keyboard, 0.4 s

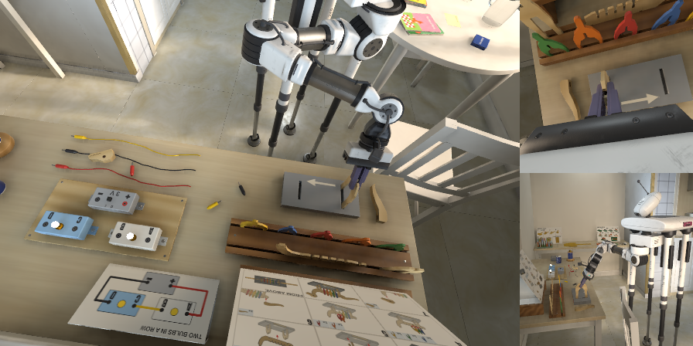R 323 592 291, -7 86 -51, -99 0 13, 5. Base. Camera 1432, 7 88 47, 100 -8 0

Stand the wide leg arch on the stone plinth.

> f5 x5
